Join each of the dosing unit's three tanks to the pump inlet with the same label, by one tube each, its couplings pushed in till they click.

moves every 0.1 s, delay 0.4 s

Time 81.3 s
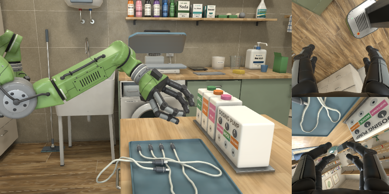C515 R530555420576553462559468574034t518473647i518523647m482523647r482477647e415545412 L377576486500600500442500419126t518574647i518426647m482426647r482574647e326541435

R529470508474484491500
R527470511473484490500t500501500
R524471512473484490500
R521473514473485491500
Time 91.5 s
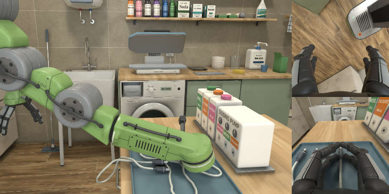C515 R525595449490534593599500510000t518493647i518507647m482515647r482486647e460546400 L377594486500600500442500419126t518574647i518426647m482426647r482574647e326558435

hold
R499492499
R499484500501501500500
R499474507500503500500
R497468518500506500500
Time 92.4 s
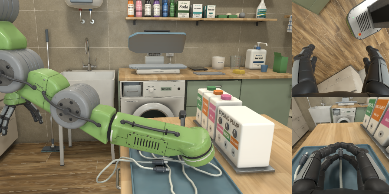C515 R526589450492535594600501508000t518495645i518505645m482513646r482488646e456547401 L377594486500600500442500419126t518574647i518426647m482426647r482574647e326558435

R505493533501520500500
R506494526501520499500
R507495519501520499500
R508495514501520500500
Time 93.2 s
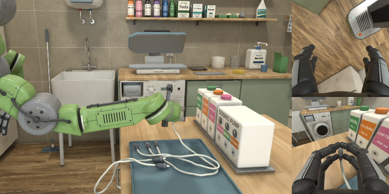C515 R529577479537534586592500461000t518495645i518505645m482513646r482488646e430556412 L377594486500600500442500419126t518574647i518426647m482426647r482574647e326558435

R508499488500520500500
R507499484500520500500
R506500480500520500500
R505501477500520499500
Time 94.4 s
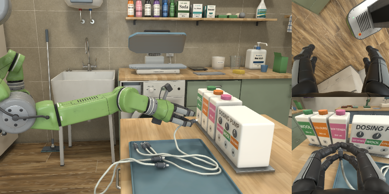C515 R540577462589534529531501405000t518495645i518505645m482513646r482488646e414555411 L377594486500600500442500419126t518574647i518426647m482426647r482574647e326559435

R504507498
R500502499
hold
hold
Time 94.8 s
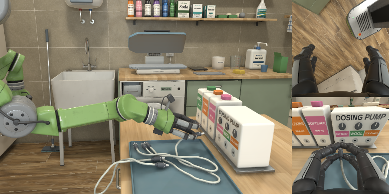C515 R544584452593534512513501401000t518495645i518505645m482513646r482488646e415558412 L377594486500600500442500419126t518574647i518426647m482426647r482574647e326559435

hold
hold
hold
hold
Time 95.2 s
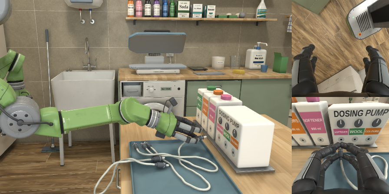C515 R545587451593535512512501401000t518495645i518505645m482513646r482488646e416558412 L377594486500600500442500419126t518574647i518426647m482426647r482574647e326559435

R499499499
hold
hold
hold
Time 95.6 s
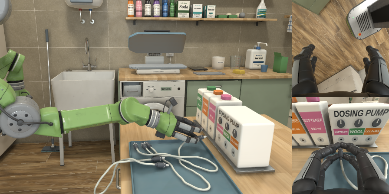C515 R545587452593535512512501401000t518495645i518505645m482513646r482488646e416558412 L377594486500600500442500419126t518574647i518426647m482426647r482574647e326559435

R505499500500501502500t500519488i500471481m500467481r500533481
R512499500499502504500t500520488i500470480m500466480r500534480
R519499500499503506500t500520488m500465480
R523499501499504508500
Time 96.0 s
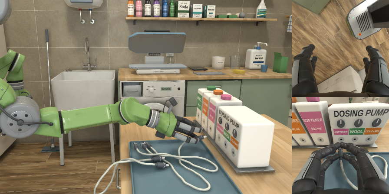C515 R545587451593535512512501401000t518495645i518505645m482513646r482488646e417558412 L377594486500600500442500419126t518574647i518426647m482426647r482574647e326559435

R520498501499503506500t500520488
R513498500
R507499500500500500500
R504498500501500497500
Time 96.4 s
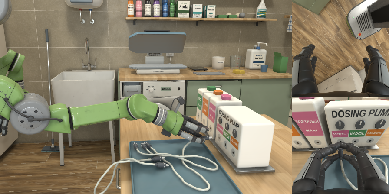C515 R551587452591541508509500400000t518495645i518505645m482513646r482489646e422557415 L377594486500600500442500419126t518574647i518426647m482426647r482574647e326559435

R503498499501501492500
R503498499501500489500
R504498500500500490500
R506497500500500492500
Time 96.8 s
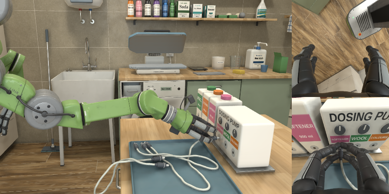C515 R557587452590544506507499400000t518495645i518505645m482513646r482489646e430554418 L377594486500600500442500419126t518574647i518426647m482426647r482574647e326559435

R509495501
R511496501
R509496500
hold
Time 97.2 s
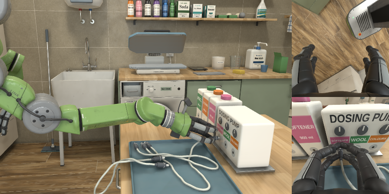C515 R558587452594532506506499400000t518495645i518505645m482513646r482489646e429558418 L377594486500600500442500419126t518574647i518426647m482426647r482574647e326559435

hold
hold
R504497500
R501497499
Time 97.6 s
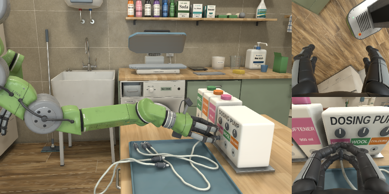C515 R559587453595531506506499400000t518495645i518505645m482513646r482489645e430558418 L376594486500600500442500419126t518574647i518426647m482426647r482574647e326559435

R499498499
R497498499m500466480r500533481
Rt500512493i500480488m500475487r500524488
Rt500496499i500500497m500493496r500505496
Rt500485501i500515501m500507500r500492500
Rt500485502i500517502m500509500r500490501
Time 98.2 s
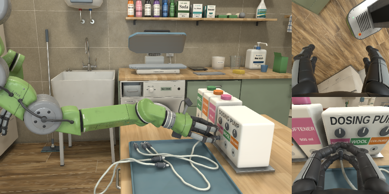C515 R559587453595530506506499400000t518495645i518505645m482513646r482489646e429558418 L377594486500600500442500419126t518574647i518426647m482426647r482574647e327559435

Rm500509501r500489501
Rm500505501r500495501
Rm500501500
R498499499r500501500
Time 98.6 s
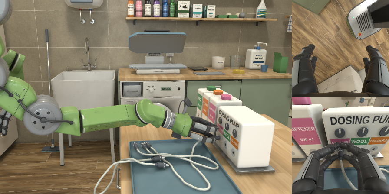C515 R559586453595530506506499400002t518489645i518507644m482515646r482486645e429559418 L377594486500600500442500419126t518574647i518426647m482426647r482574647e326559435

R495495499m500499500
R490489500500499500500
R485479507500496500500
R483474516500491500500
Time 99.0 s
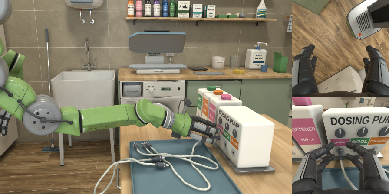C515 R559586453595530506506499400027t518478647i518521646m482522647r482478647e429559418 L377594486500600500442500419126t518574647i518426647m482426647r482574647e326559435

R486474529500483501500
R490479539500477501500
R491484538500475501500
R490489534500475501500
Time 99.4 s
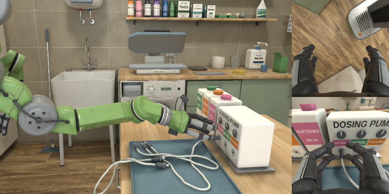C515 R555582454595530508509499400027t518478647i518521646m482522647r482478647e425558416 L377594486500600500442500419126t518574647i518426647m482426647r482574647e326559435

R487491529500473500500
R483491526500471500500
R479491521501470500500
R477493515501470501500
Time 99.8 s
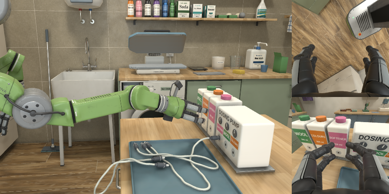C515 R550573469588531535537499407027t518478647i518521646m482521647r482478647e424553416 L377594486500600500442500419126t518574647i518426647m482426647r482574647e326559435

R476496507500470501500
R475497501500470500500
R473498495500471500500
R472499489499471501500
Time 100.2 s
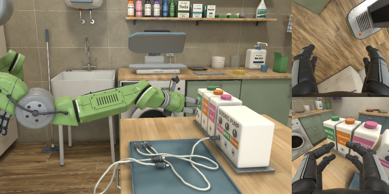C515 R542570482567532567570499429027t518478647i518522646m482521647r482478647e427553415 L377594486500600500442500419126t518574647i518426647m482426647r482574647e326559435

R471501482499470501500
R471502476499470501500
R471503469499470501500
R472505463499470500500
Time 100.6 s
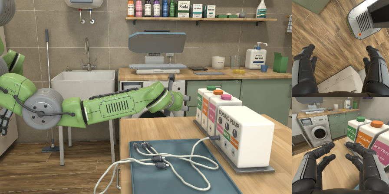C515 R530569484534532588593499464027t518478647i518522646m482521647r482478647e433553413 L377594486500600500442500419126t518574647i518426647m482426647r482574647e326559435

R474508459499471500500
R476511456499472501500
R481519461499477501500
R486527470499483501500
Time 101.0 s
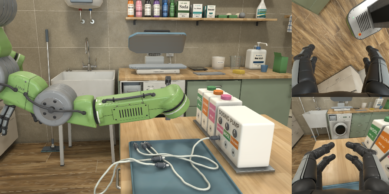C515 R517570475495533594600499506027t518478647i518522646m482521647r482478647e443548410 L377594486500600500442500419126t518574647i518426647m482426647r482574647e326559435

R491526482499490501500
R495519492
R497510498498498500500
R498504499
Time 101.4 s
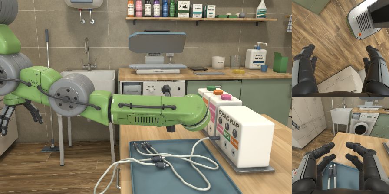C515 R507575457460534585591499542027t518478647i518522646m482521647r482478647e456540406 L377594486500600500442500419126t518574647i518426647m482426647r482574647e326559435

hold
hold
R500500498498501498500t500501500i500499500m500499500r500501500
R501502498496501497500t500502499i500498499m500497499r500503499
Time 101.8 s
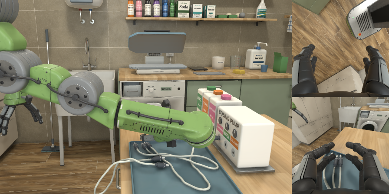C515 R505584453452534581586500551027t518478647i518522646m482521647r482478647e461539405 L377594486500600500442500419126t518574647i518426647m482426647r482574647e326559435

R502504497493501495500t500509497i500488496m500487496r500512496
R503505496489501494500t500501500i500499500m500498500r500502500
R504507495486501492500t500507498i500491497m500490497r500509497
R505508495485501491500t500498502i500503502m500505502r500496502
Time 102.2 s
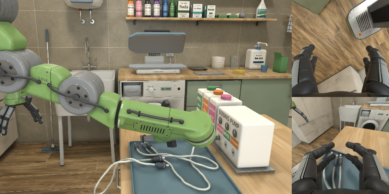C515 R505585453453536580586500551027t518478647i518521646m482521647r482479647e460540405 L377594486500600500442500419126t518574647i518426647m482426647r482574647e326559435

R504508496486501492500i500503502
R503508497488501494500m500506502
R501509497493500496500
R499511499
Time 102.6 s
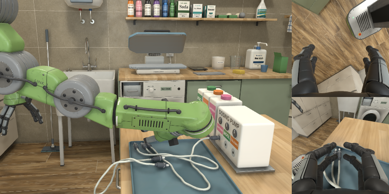C515 R507588451458552575587500549016t518484645i518515645m482514645r482485645e457542406 L377594486500600500442500419126t518574647i518426647m482426647r482574647e326559435

R499507502501500501500
R499502505504500502500
R500499507507500503500
R500500507509500505500t500499499i500502500m500502500r500499500
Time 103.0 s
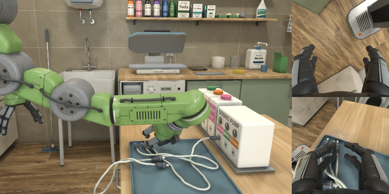C515 R509593450464567565587500549020t518482647i518518646m482518646r482482646e454545408 L377594486500600500442500419126t518574647i518426647m482426647r482574647e326559435

R501501507512500506500r500498500e515498497
R502501506514500507500t500499500i500501500m500501500e518496496
R502501505514501507500 L499500499
R501501504513501506500
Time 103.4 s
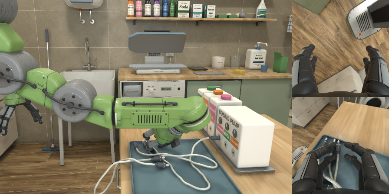C515 R509595452462562568587500549020t518482647i518518646m482518646r482482646e456545408 L377594486500600500442500419126t518574647i518426647m482426647r482574647e326559435

R500500503509500504500r500501501
R499500502505500503500
Rr500503500
Rr500504500
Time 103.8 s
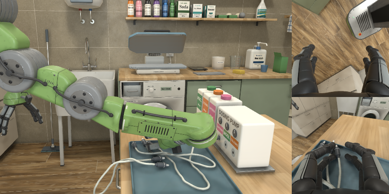C515 R510595455456544578587500549023t518481647i518519647m482519646r482479646e464543407 L377594486500600500442500419126t518574647i518426647m482426647r482574647e326559435

hold
Rr500504499
Rr500504499
Rr500505499
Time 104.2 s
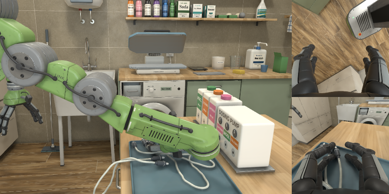C515 R510595456454535582587500549023t518481647i518519647m482519646r482478647e469540406 L377594486500600500442500419126t518574647i518426647m482426647r482574647e326559435

R499499501501500499500t500502500i500498500m500498500
R498499501501499499500t500504499i500495499m500495499r500507498
R498500501500498499500t500508497i500488496m500488496r500514495
R497500501498495498500t500500501i500500501m500500501r500503499
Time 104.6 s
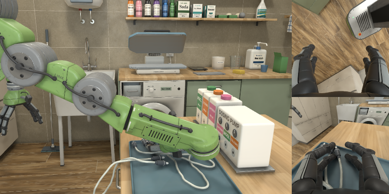C515 R510595456454535582587501549023t518481647i518519647m482519646r482479647e469540406 L377594486500600500442500419126t518574647i518426647m482426647r482574647e326559435

R496500501497492498500t500497501i500503501
R496500501497490498500m500506502r500498502
R496500500498491497500
R496500499498493498500
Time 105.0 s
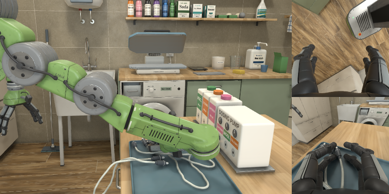C515 R510595456453535581586500550013t518485645i518514645m482514645r482483646e470540406 L377594486500600500442500419126t518574647i518426647m482426647r482574647e326559435

R496500499498496499500r500499501
R497500499499498499500t500505500i500496500m500495500r500505500
hold
Rt500505500i500496500m500495500r500506500
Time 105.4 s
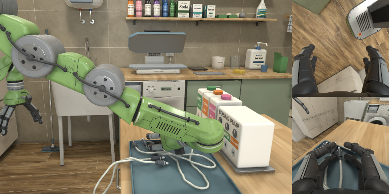C515 R509595456444539573579500561019t518482646i518517646m482517647r482483647e475535409 L377594486500600500442500419126t518574647i518426647m482426647r482574647e326559435

Rt500505500i500496500m500494499r500506499
Rt500505500i500496500m500499499r500502499
Rt500505500i500496500r500501499
Rt500505500i500496500
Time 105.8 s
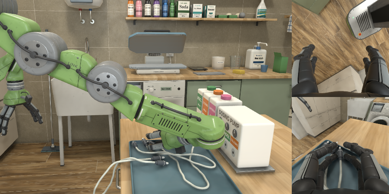C515 R508595456442541570577500564012t518486646i518514646m482515647r482485647e476533410 L377594486500600500442500419126t518574647i518426647m482426647r482574647e326559435

Rt500505500i500495500
Rt500505500i500495500m500500501
Rt500505500i500494500m500500501
Ri500493499m500499500
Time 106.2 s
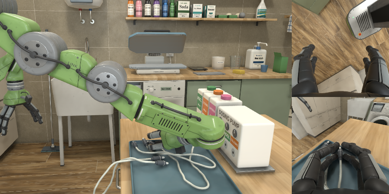C515 R508595456442541570577500564002t518492646i518510646m482514647r482485647e476533410 L377594486500600500442500419126t518574647i518426647m482426647r482574647e326559435

Ri500492499m500500499
Rt500508496i500489495m500491497r500509497
Rt500515492i500480489m500481492r500519492
Rt500522488i500471482m500473487r500528487
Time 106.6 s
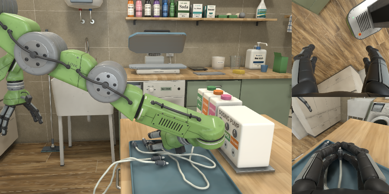C515 R508595456442541570577500564000t518495648i518508648m482515647r482485647e476533410 L377594486500600500442500419126t518574647i518426647m482426647r482574647e326559435

Rt500522487i500469481m500473486r500529485
Rr500529485
hold
hold
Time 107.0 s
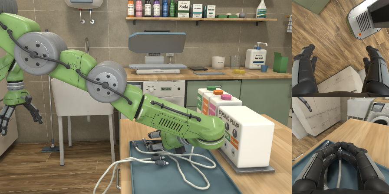C515 R508595456442541570577500564000t518496648i518507648m482512646r482486647e476533410 L377594486500600500442500419126t518574647i518426647m482426647r482574647e326559435

hold
B498499501
R498500500 B496498503
R498500500501501499500 B494497505
R497500500 B493496506
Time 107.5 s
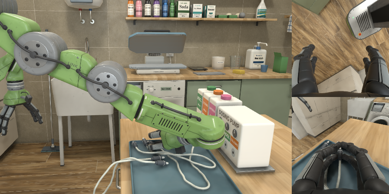C515 R508595456442541570577500564000t518497647i518507648m482511646r482486647e476533410 L377594486500600500442500419126t518574647i518426647m482426647r482574647e326559435

R497500501500502500500 B491495506
R497500502500502500500 B490494507
R496500502500502500500 B489493509
R497500502500502500500 B488493510
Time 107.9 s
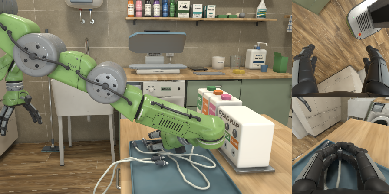C515 R508595456442541570577500564000t518497647i518507648m482511646r482486647e476534409 L377594485500600500443500418126t518574647i518426647m482426647r482574647e327559433

R497500502501502500500 B486493510
R496500502501502499500 B486493510
R496500502500502499500 B486492510
R496500502500502500500 B486492510
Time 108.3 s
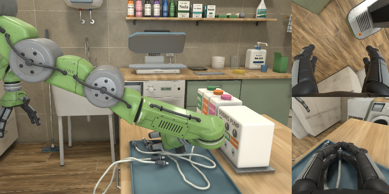C515 R508595456442541570577500564000t518497647i518507648m482511646r482486647e475536407 L377594480500600500445500417126t518574647i518426647m482426647r482574647e328559428

R497500502500502500500 B486492510
R497500502501502500500 B487493510
R497500502501502500500 B488494510
R497500501500502500500 B490494508
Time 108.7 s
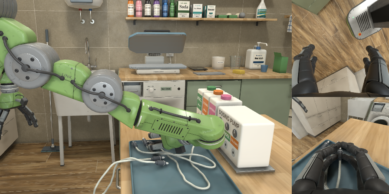C515 R508595456442541570577500564000t518497647i518507648m482511646r482487647e474538405 L377594475500600500447500415126t518574647i518426647m482426647r482574647e330559421

R496500501500502499500 B491494507
R497500502 B492495506
R498500501500501500500 B493497505
R498500501 B495498504
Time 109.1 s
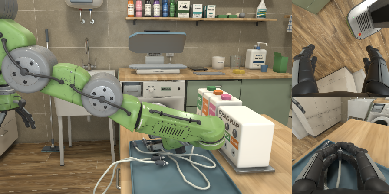C515 R508595456441540570577500564000t518497647i518507648m482511646r482487647e474540402 L377594470500600500450500413126t518574647i518426647m482426647r482574647e331559414

hold
hold
hold
R499499500
